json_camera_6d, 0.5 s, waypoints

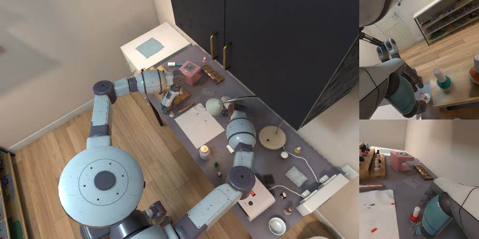R 274 -66 1514, -17 41 89, 6 -90 43, 29, tips 22 23 154, 22 92 155, 9 54 93. L -62 -74 1551, 16 51 85, 63 -71 30, 32, tips 21 -31 153, 33 -84 155, 9 -84 155. Base. Camera 1339, -16 -50 -85
{"right": {"position": [0.274, -0.066, 1.514], "rotation": [-0.983, -0.130, -0.131, 0.062, -0.902, 0.428], "gripper": 0.029, "thumb": [0.022, 0.023, 0.154], "index": [0.022, 0.092, 0.155], "middle": [0.009, 0.054, 0.093]}, "left": {"position": [-0.062, -0.074, 1.551], "rotation": [-0.757, -0.489, 0.434, 0.633, -0.711, 0.304], "gripper": 0.032, "thumb": [0.021, -0.031, 0.153], "index": [0.033, -0.084, 0.155], "middle": [0.009, -0.084, 0.155]}, "base": [0.000, 0.000, 0.000]}

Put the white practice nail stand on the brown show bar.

{"right": {"position": [0.274, -0.065, 1.515], "rotation": [-0.983, -0.132, -0.132, 0.064, -0.902, 0.427], "gripper": 0.030, "thumb": [0.021, 0.023, 0.154], "index": [0.021, 0.093, 0.154], "middle": [0.009, 0.054, 0.093]}, "left": {"position": [-0.062, -0.074, 1.551], "rotation": [-0.757, -0.488, 0.434, 0.633, -0.711, 0.305], "gripper": 0.033, "thumb": [0.021, -0.031, 0.153], "index": [0.033, -0.084, 0.155], "middle": [0.009, -0.084, 0.155]}, "base": [0.000, 0.000, 0.000]}
